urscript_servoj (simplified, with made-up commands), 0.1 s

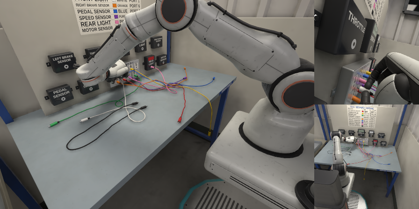R joints -20 54 73 -106 91 121, 829 11 97, 47 -45 -76, 6 -84 53, 0, tips 26 52 154, 26 78 157, 9 65 89, -14 61 79, -31 59 71. Torso joints 488. Base. Camera 85 503 422, 57 -64 -52, -76 -65 -2
servoj([-0.3568, 0.9448, 1.2689, -1.8541, 1.5867, 2.1068])
rq_move(255)
set_thumb([0.026, 0.052, 0.154])
set_index([0.026, 0.078, 0.157])
set_middle([0.009, 0.065, 0.089])
set_ring([-0.014, 0.061, 0.079])
set_little([-0.031, 0.059, 0.071])
set_torso([0.488])
set_base([0.000, 0.000, 0.0000])

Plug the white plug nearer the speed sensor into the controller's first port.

servoj([-0.3516, 0.9548, 1.2470, -1.8527, 1.5707, 2.0944])
set_thumb([0.028, 0.060, 0.150])
set_index([0.027, 0.071, 0.152])
set_middle([0.009, 0.064, 0.088])
set_ring([-0.014, 0.061, 0.080])
set_little([-0.031, 0.059, 0.072])
set_base([0.000, 0.000, 0.0001])
